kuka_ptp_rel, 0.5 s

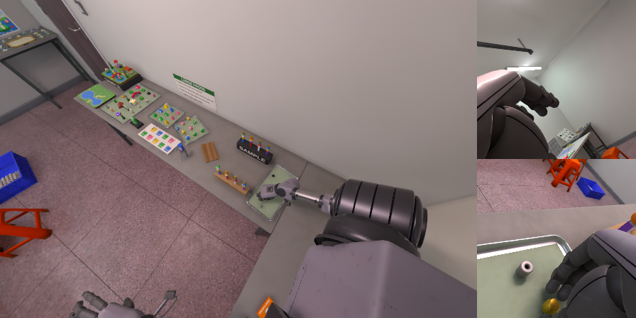R joints -32 26 91 62 -30 -56, 213 -372 21, 0 0 -100, 87 50 0, 22, tips 15 28 124, 22 65 125, 5 66 125, -11 40 66, -27 38 59. L joints -26 8 136 136 31 -134, 443 257 384, 75 26 -61, -59 -17 -79, 96, tips 15 12 123, 26 -105 124, 5 -106 125, -16 -106 122, -40 -102 103. Torso joints 666. Base. Camera 197 -56 983, 28 -42 -87, -83 -55 0

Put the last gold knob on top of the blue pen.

R: PTP_REL {A1 0.22, A2 -0.09, A3 -0.35, A4 0.22, A5 -0.02, A6 -0.36}
R: GRIP(14.0)
R: SET_thumb({thumb_x -0.1, thumb_y 3.6, thumb_z 0.0})
R: SET_index({index_x -0.1, index_y -3.4, index_z 0.0})
R: SET_middle({middle_x 0.0, middle_y -4.5, middle_z 0.0})
